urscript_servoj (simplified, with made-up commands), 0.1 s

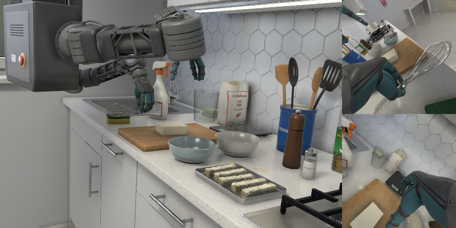R joints 106 75 -88 138 -107 82 -116, 430 -240 1145, 0 0 -100, 100 0 0, 96, tips 15 -12 123, 21 106 124, 4 106 125, -13 107 122. L joints 47 29 -54 113 78 -80 -30, 403 -7 984, 0 0 -100, 14 99 0, 14, tips 16 -30 124, 22 -59 126, 4 -58 125, -13 -53 121. Torso joints 455. Base. Camera -430 -1239 1269, 62 76 -20, 78 -62 6
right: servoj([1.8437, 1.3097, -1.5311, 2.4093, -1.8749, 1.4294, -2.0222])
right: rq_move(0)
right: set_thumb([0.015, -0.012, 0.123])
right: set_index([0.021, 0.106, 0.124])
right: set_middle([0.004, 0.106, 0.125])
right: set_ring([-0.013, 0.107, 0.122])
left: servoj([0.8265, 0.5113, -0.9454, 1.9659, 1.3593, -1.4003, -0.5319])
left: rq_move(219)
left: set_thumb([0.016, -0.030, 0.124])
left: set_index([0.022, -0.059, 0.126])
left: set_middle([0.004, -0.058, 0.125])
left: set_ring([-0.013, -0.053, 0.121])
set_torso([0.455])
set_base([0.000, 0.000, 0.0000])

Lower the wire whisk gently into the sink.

left: servoj([0.7870, 0.6451, -0.8913, 2.1026, 1.3611, -1.4060, -0.4430])
left: rq_move(255)
left: set_thumb([0.016, -0.049, 0.118])
left: set_index([0.021, -0.047, 0.122])
left: set_middle([0.004, -0.054, 0.123])
left: set_ring([-0.012, -0.051, 0.121])
